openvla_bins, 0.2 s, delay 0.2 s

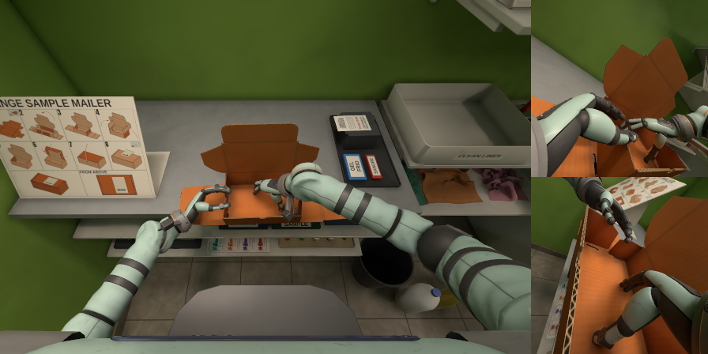R 9 71 723, -2 56 83, -81 -50 32, 81, tips 14 -6 103, 18 89 104, 4 90 105. L -108 64 656, 100 -1 5, 4 82 -56, 33, tips 17 -24 107, 17 -63 107, 5 -75 106. Base. Head 0 54. Camera 1526, 0 -57 -82

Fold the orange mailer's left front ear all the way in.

128 128 128 128 128 128 214 128 128 128 128 128 128 128 128 128 127 127 129 128 128 128 114 128 132 129 128 129 128 128 132 129 128 128 128 128 128
